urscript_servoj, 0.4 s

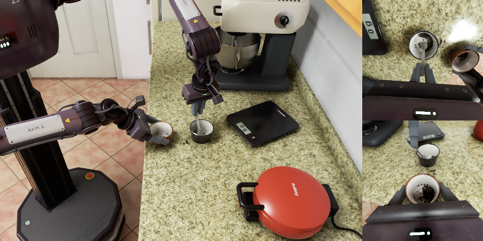R joints 51 10 -92 88 -12 -34 -114, 453 226 35, 43 66 -62, 84 -54 0, 83. L joints 101 44 -123 78 -76 14 -85, 511 344 86, -14 6 -99, -46 -89 1, 11. Torso joints 827. Camera 962 -299 762, -46 57 -68, 77 64 2
servoj([0.8940, 0.1768, -1.6100, 1.5313, -0.2158, -0.5948, -1.9951]) # right
rq_move(63) # right
servoj([1.7676, 0.7673, -2.1442, 1.3681, -1.3266, 0.2457, -1.4846]) # left
rq_move(229) # left
set_torso([0.827])

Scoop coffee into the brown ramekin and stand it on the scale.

servoj([0.8939, 0.1773, -1.6107, 1.5313, -0.2140, -0.5939, -1.9954]) # right
rq_move(93) # right
servoj([1.7672, 0.9210, -2.1263, 1.5148, -1.1664, 0.1336, -1.5373]) # left
rq_move(255) # left
